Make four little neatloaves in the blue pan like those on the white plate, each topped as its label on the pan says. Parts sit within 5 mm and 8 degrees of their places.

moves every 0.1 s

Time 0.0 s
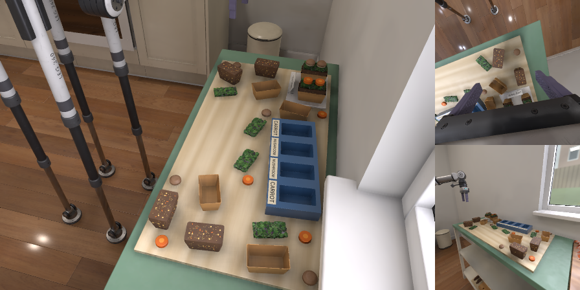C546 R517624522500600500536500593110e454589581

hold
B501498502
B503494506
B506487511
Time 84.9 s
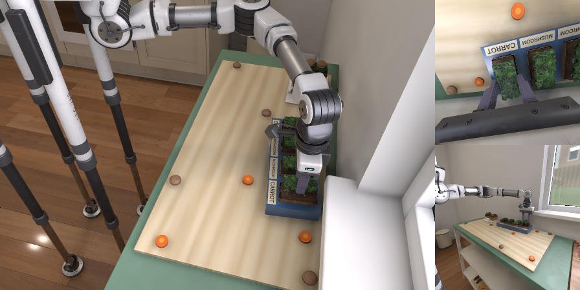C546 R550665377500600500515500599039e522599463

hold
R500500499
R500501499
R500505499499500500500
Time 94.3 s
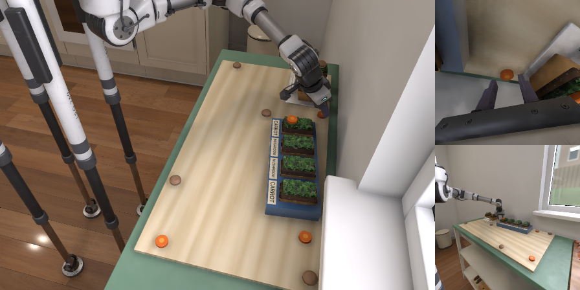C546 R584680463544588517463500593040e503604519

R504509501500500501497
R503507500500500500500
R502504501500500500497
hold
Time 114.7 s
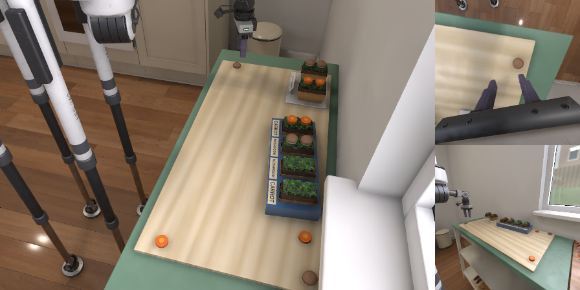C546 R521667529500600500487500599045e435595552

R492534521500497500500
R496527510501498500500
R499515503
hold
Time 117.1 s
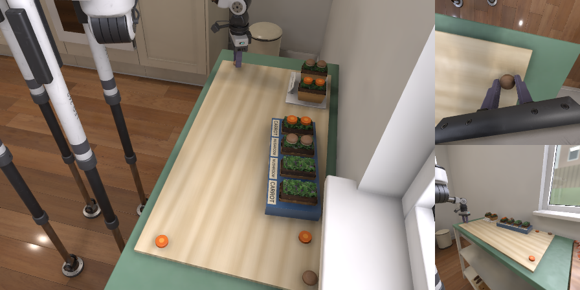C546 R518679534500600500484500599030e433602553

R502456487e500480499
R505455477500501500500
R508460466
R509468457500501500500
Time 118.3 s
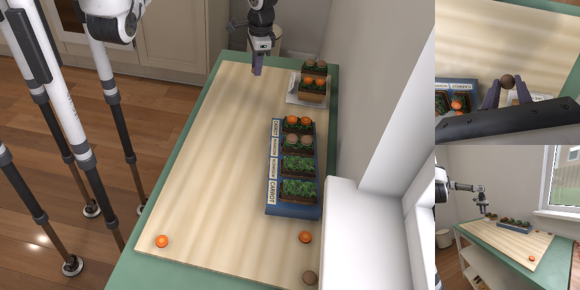C546 R531653477500600500488500599030e468585543

R512500446500501500500
R512500445500502499500
R512500445
R512500446
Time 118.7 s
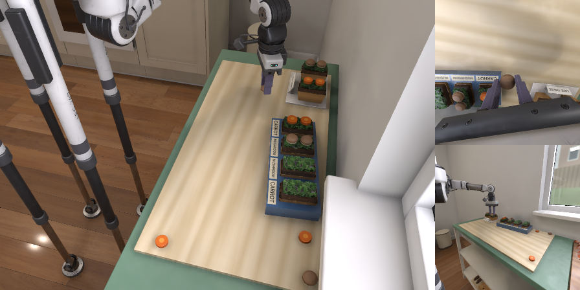C546 R536654453500600500489500599030e487585531

R512500446499501500500
R512500445
R512501445500501500500
R512502446
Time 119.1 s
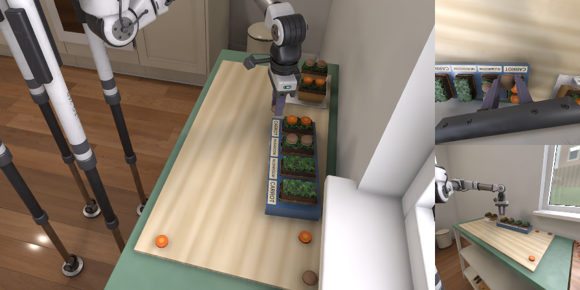C546 R542654430500600501491499600030e504585514

R512503446500501500500
R512505446499502499500
R512508446
R511511450
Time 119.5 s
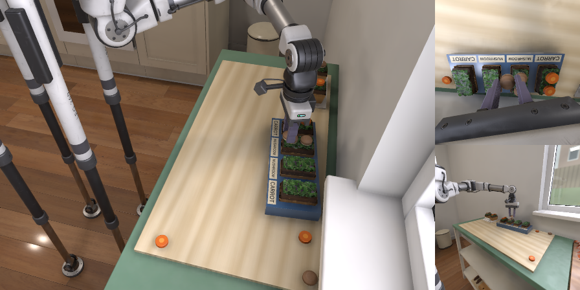C546 R547657406500600500492500600030e516588493

R508515462500501500500
R506517477
R503511490
hold
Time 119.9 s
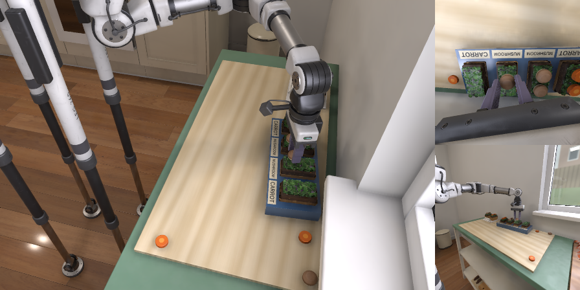C546 R549662398500600501493499600030e520592481

hold
hold
R500505500
R499510500499501500500
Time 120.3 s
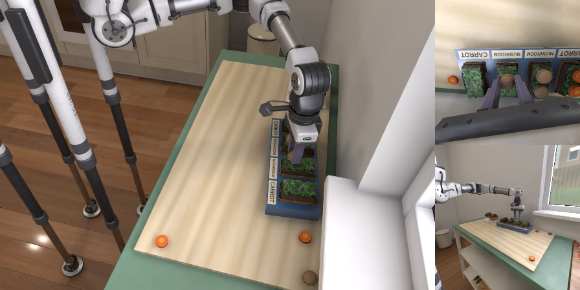C546 R549663398500600500493500600030e520592482

R498510500
R499507501500500500512
R500505500500500500500
hold
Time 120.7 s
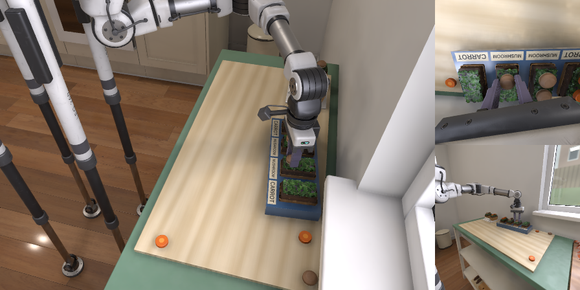C546 R549667398500600500494500600037e520594482

R500501500
hold
hold
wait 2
R498484500500494502500
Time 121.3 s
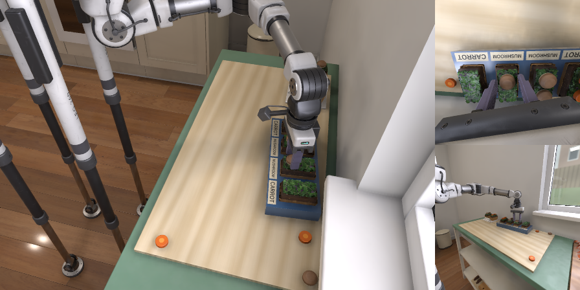C546 R549667398500600499494501600042e520594482

R495467500499487505503
R487456500498481509500
R476454500497477511500
R466458499496474512500
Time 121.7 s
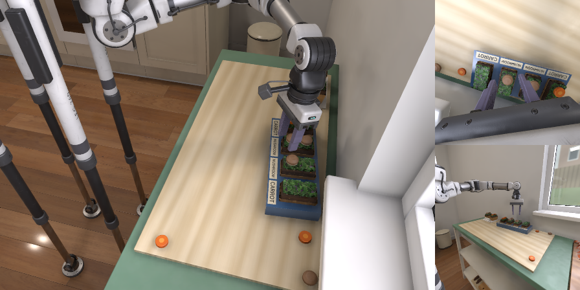C546 R541647398488599494463501593045e518587485

R457465498495474512500
R451475494494474511500
R451486487493474510500
R466502472492474510500
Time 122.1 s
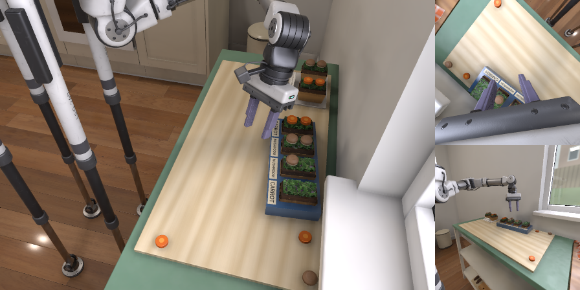C546 R521638393478595478430501572045e515584493

R485516457491473509500
R502525450490473508500
R512528451489474506500
R518529453488474505500
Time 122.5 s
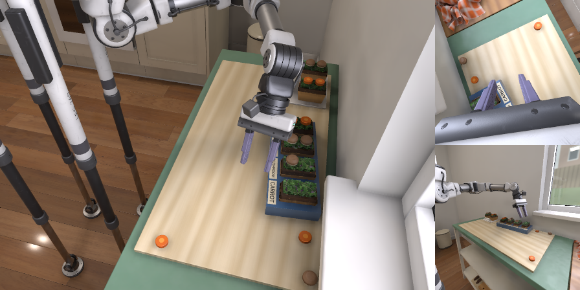C546 R523648373481588456408500539045e518591488

R520530454487474504500
R521532454487473502500
R522533455488473501500
R523532457487473499500
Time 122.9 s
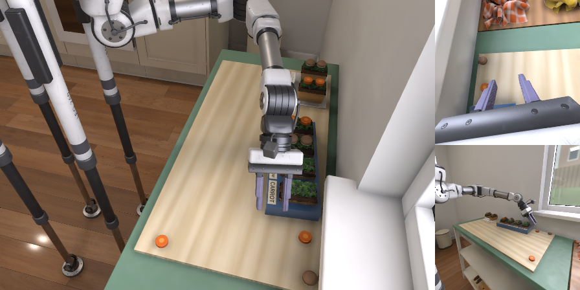C546 R532662353500578437400500500045e521597479

R523532458487474498500
R523530460487475497500
R526527463488476497500e500559475
R526520470490479496500e496561481
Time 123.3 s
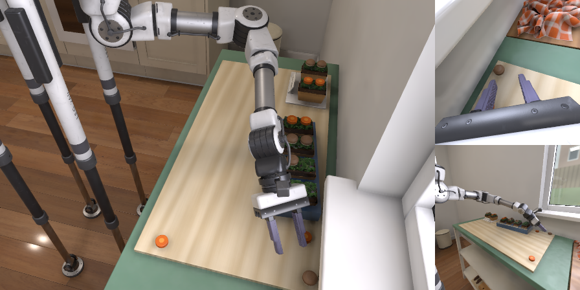C546 R542674337526566430407499464045e522610467

R524514480493484496500e494546484
R515507489496491497500e496524490
hold
hold
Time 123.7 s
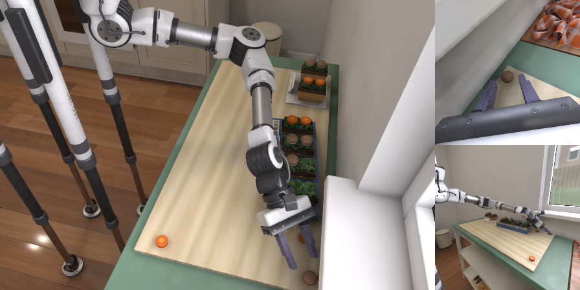C546 R547676333536562430411500454045e521622462

hold
R504505495
R507510489500499500497
R508511488
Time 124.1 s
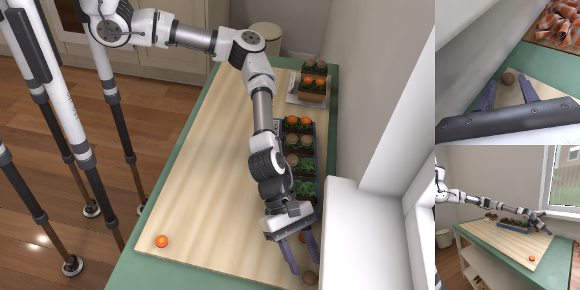C546 R549679330537562430412500453045e520624460

R506509490
R505506493
R502505494500500499497
R502503497
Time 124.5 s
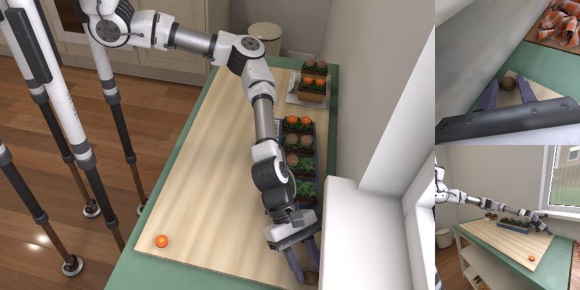C546 R551682327537561430412501453039e520625455

R501502498500500500497
hold
R500500500500500500497
hold
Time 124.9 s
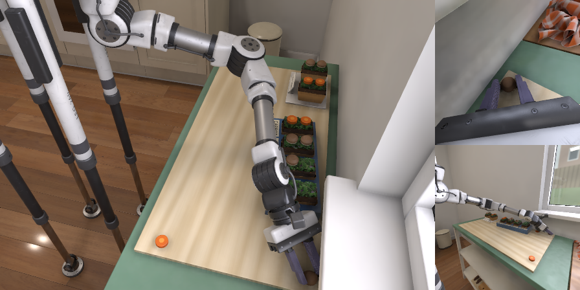C546 R551682327537561430412501453033e519626455

R500500500500500500497
hold
hold
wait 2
R495491512500497500500
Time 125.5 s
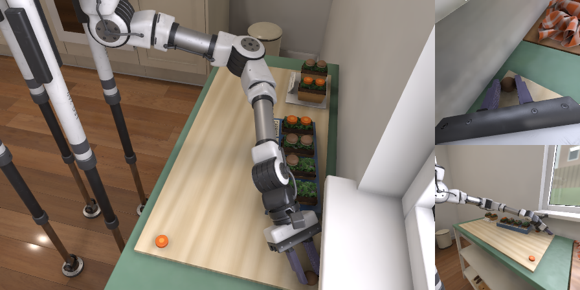C546 R551682327538561431412501453031e519626455

R490480524500493500500e502497524
R487472534500488500500e502496529
R487469539500484500500
R488468543500482500500
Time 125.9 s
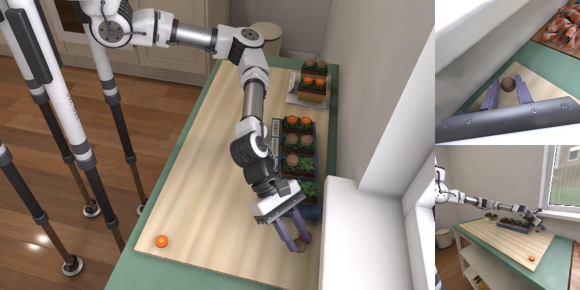C546 R545670343550561439422501437031e520625466

R489468544500482501497
R492470546500482501496e499491522
R496471548500481500509e499489521
R502474551501481500500e498491523
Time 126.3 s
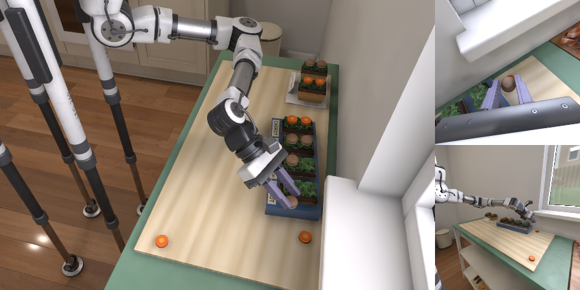C546 R542658360563561452439500421030e519622477

R509479552501482500500e497491525
R519487551500482500497e495494526
R527494550500481500500e494497525
R531504548500481500500
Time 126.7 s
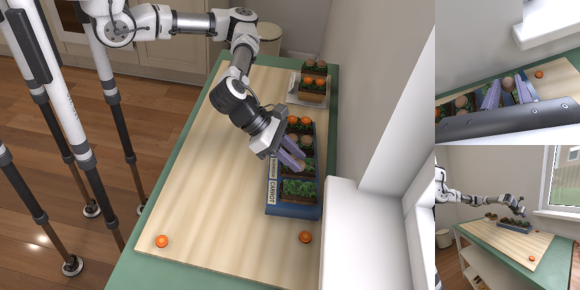C546 R549652382573562470463500407030e517620488

R531512544500482500509
R522519531501486500500
R511521517501490500500
R504514507500494500500
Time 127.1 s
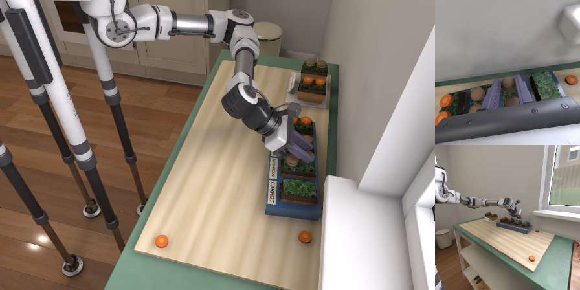C546 R559660396578562488484500401030e515624493

hold
hold
hold
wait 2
R501505499500500499500
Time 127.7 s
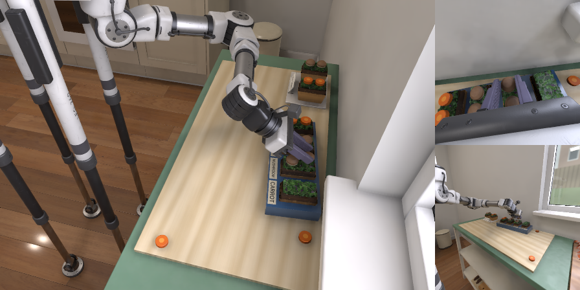C546 R559660396578562488485500401030e515625493

R501509499
R500510499
R500507500500500500512
R500504500
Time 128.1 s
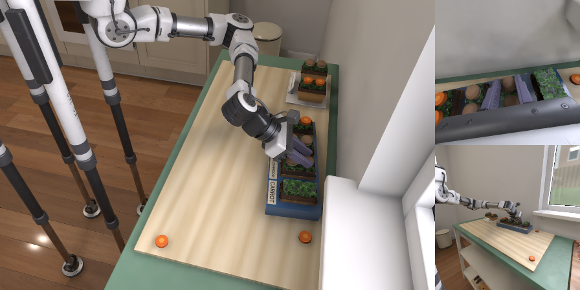C546 R559664396578561488485500401030e514627493

R500503500
hold
hold
hold
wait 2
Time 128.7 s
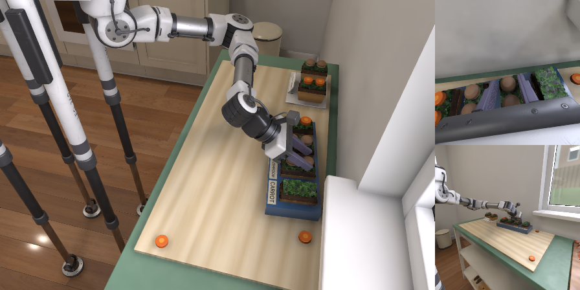C546 R559665396578561488485500401042e514627493

R500485499
R497472497
R486471485500501501500e509482485
R475479472501502503500e514472472
